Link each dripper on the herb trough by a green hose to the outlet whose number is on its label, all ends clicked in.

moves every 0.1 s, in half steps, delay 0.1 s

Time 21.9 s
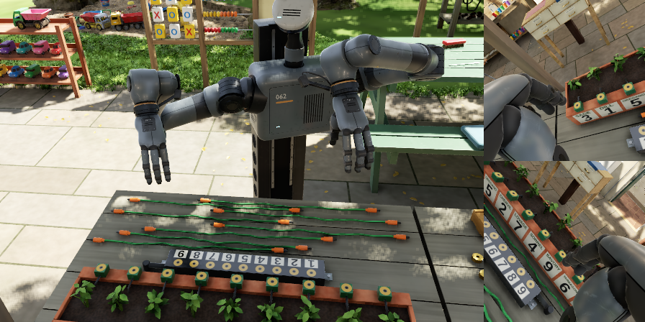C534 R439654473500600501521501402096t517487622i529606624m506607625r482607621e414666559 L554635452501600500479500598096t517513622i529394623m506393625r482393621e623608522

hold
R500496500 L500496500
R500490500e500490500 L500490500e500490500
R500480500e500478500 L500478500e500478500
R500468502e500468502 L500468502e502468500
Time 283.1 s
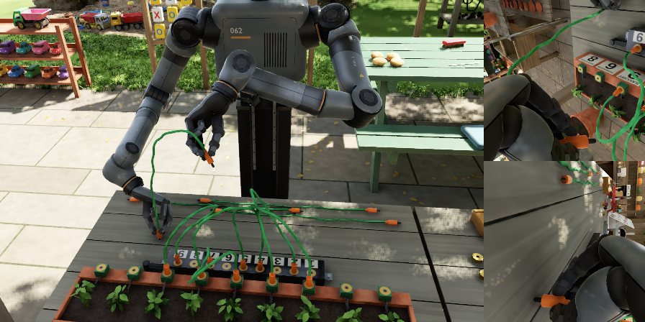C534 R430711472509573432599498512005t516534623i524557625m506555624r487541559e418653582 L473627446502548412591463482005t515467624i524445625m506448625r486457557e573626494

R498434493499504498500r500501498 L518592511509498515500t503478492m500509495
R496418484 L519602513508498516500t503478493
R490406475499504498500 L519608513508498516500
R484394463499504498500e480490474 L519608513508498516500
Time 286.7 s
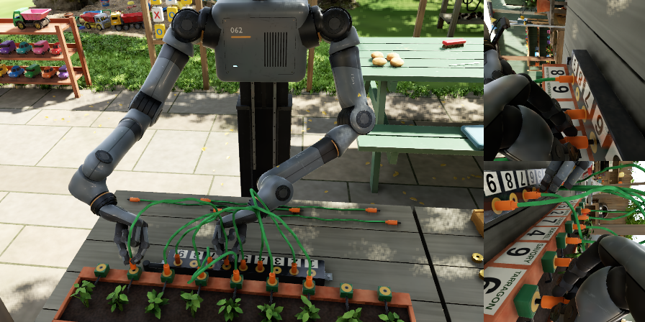C534 R426686421507568427600492502004t516534624i524556625m506554625r486543556e417644537 L480703439478565427598516485004t515467624i524445626m506448624r486457556e580652522

R498508500502500499500t505532486i499482492m500484492 L500508498502500499500t506466485i498520491m500515491
R497516497505500497500t508543477i498476488m500479487 L499512494509502496500t508456476i498526487m500520487
R493524494505500495500t508544475i498475487m500478486 L500520490516502494500t509455475i498527487m500521487
R491530494 L505528489514502495500
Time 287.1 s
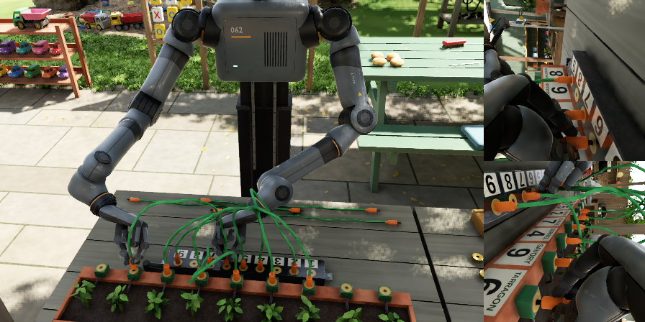C534 R426686421508569428600490502003t515535624i524555625m506554625r486543556e417643536 L480704439478568430598515485003t514466624i524445626m506448624r486457556e580651520

R489536493m500478486 L509532490t509455474
R487542493 L511540490
R485548492 L514546487
R484552490 L514548485
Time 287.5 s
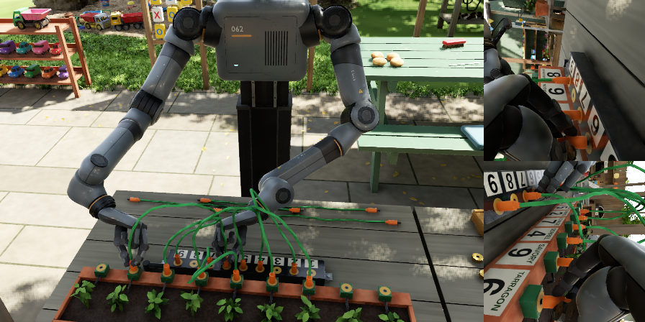C534 R425688421509569428599489502003t514536623i524556625m506554625r486543556e418642534 L480705438477569432597516484003t513465623i524444626m506447625r486457556e580647516

R484544490 L512542486i498529486m500523486
R489532493 L509530490
R495518495508502502500 L504516493
R499506496 L501506496
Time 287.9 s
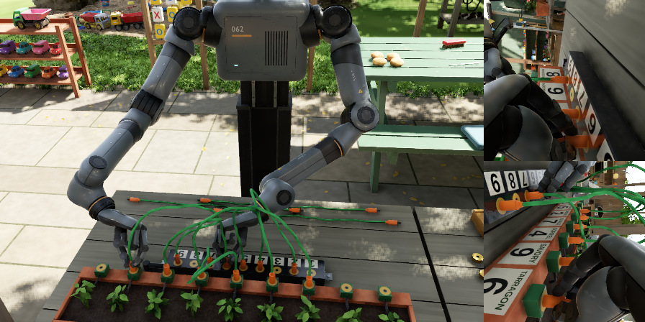C534 R425688420510569428599488502003t514536623i524556625m506554625r486543556e418642533 L480706438477570432597517484003t513465623i524444626m506447625r486457556e580647515

R502498499 L499496498
L498498500
R502502499 L499500498t510454474
L500502498
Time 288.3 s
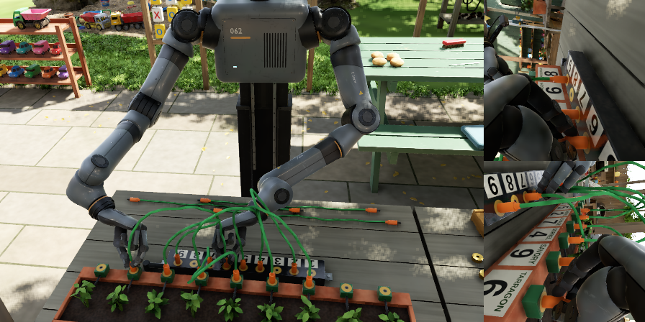C534 R425688420509571430599489501003t515535623i524556625m506554625r486543556e418643535 L480706438479571433598515485003t514466623i524445626m506448625r486457556e581647515

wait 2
Rt508540479i498477490m500480488r500500501 Lt509458478i498525488m500520487r500501501
Rt505522491i499491496m500493495r500498504 Lt506476490i499509496m500506494r500502504
Rt503499499i501507499m500509499r500499505 Lt504500499i501493499m500490499r500501505
Rt502490500i501512499m500514499r500497507 Lt503509500i501488499m500485499r500502507
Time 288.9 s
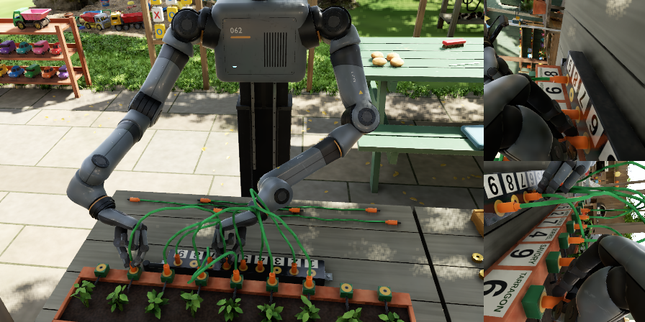C534 R425688420509571430599489501003t515535623i524556625m506554625r487542558e418643535 L480706438479571433598515485003t514466623i524445626m506447625r487458558e581647515

Rt502489500i501512499m500514500r500498507 Lt503511500i501484499m500485500r500501508
Rt501490501i501508500r500499507 Lt502510501i501490499r500501507
Rt500497500i500502500m500502500 Lt500503501i500498500m500496501r500500505
Rm500499500r500501503 Lt499500500i500502500r500500503
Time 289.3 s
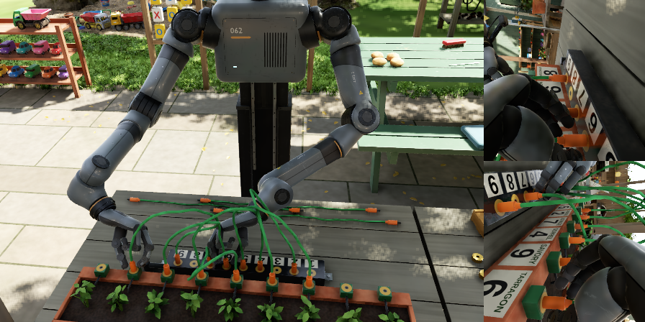C534 R426688420509571430599489501027t517525623i526569624m506569624r487540566e418643535 L480706438479571433598514485028t518475623i526429625m506432624r487460567e581647516

Lt499498500
Li500501500
R499500504 Lr500499500
R499496512r500500499 Lr500499499
